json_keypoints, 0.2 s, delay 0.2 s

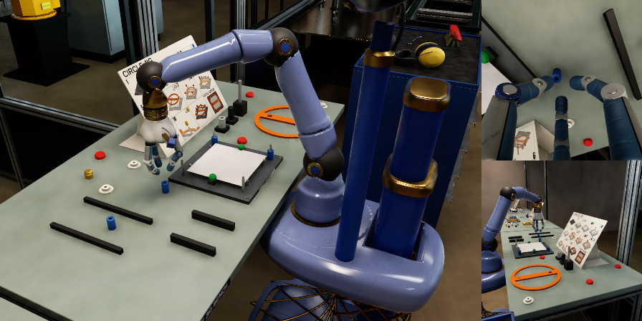R 438 231 100, 0 0 -100, 90 44 0, 25, tips 0 -21 147, 18 10 146, -18 10 147. Base. Camera -185 1050 747, 36 -77 -53, -90 -43 0
{"arm": {"points": [438.5, 231.1, 219.8, 418.2, 221.2, 99.8, 458.6, 241.2, 99.8], "thumb": [0.0, -20.6, 146.9], "index": [17.7, 10.4, 146.5], "middle": [-17.9, 9.9, 146.7]}, "base": [0.0, 0.0, 0.000]}

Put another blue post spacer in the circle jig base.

{"arm": {"points": [443.3, 221.8, 202.4, 419.7, 211.1, 82.4, 466.6, 232.8, 82.4], "thumb": [0.0, -23.6, 146.9], "index": [20.7, 12.4, 146.5], "middle": [-20.9, 11.9, 146.7]}, "base": [0.0, 0.1, 0.000]}
